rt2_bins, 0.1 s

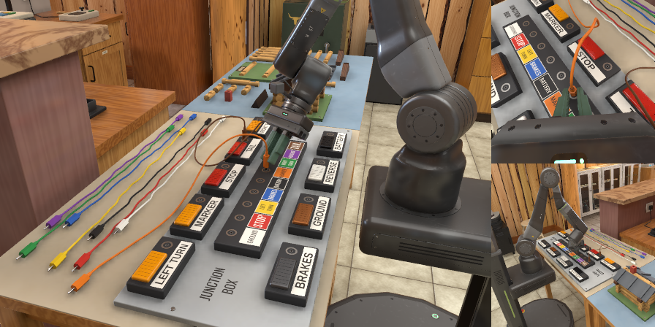R 402 -32 64, 32 56 -76, 87 -49 0, 13. Base. Camera 181 868 532, 26 -85 -46, -95 -30 0

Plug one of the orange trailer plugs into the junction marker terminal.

0 128 128 128 128 128 128 255 128 128 128
